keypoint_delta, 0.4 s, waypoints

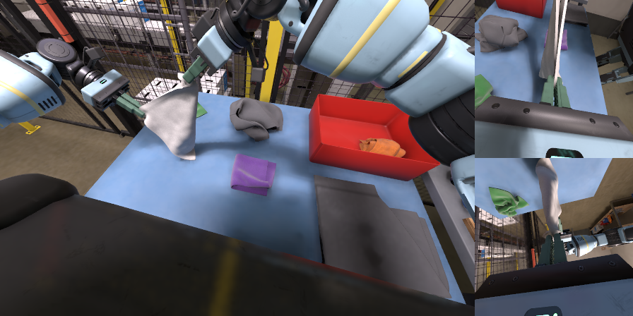R -104 179 354, -73 66 17, -24 0 -97, 3. L -288 306 389, 78 58 -25, -31 0 -95, 4. Base. Head 14 54. Camera 500, 0 81 58, 100 0 0

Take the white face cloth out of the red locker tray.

R495504502499500496501500504 L509514498504495502502495493 B500500500
